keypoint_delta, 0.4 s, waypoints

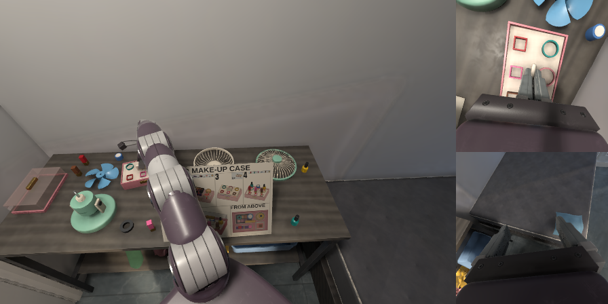R 498 542 -161, 68 64 35, 47 0 -88, 94. L -404 725 614, -36 93 -8, -28 -3 96, 7. Base. Head 42 46. Camera 805, 0 72 69, 100 0 0

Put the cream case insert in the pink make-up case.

R500500500 L505512507496497483492495497 B499500500
